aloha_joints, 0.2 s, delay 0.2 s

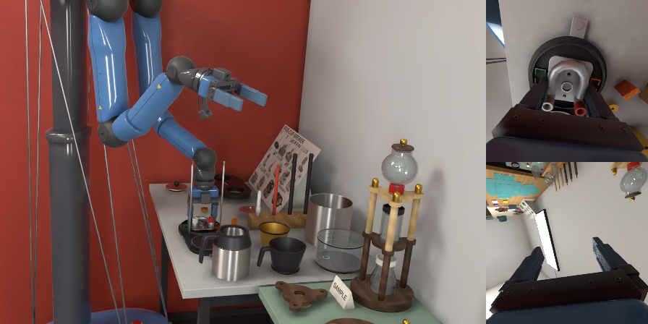R joints 30 -1 137 0 -59 0, 509 -463 545, 85 -49 -21, 50 87 0, 94. L joints -40 2 72 0 -74 -30, 344 -5 39, -1 -1 -100, 94 35 -1, 71. Torso joints 845. Base. Camera 594 -1808 781, -7 96 -28, 99 9 7
[-0.691, 0.035, 1.248, 0.008, -1.284, -0.529, 0.75, 0.527, -0.013, 2.400, 0.006, -1.025, -0.003, 1.00, 0.845, 0.000, 0.000, 0.000]

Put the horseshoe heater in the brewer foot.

[-0.689, 0.058, 1.178, 0.009, -1.239, -0.531, 0.64, 0.524, -0.007, 2.390, 0.003, -1.023, -0.001, 1.00, 0.845, 0.000, 0.000, 0.000]
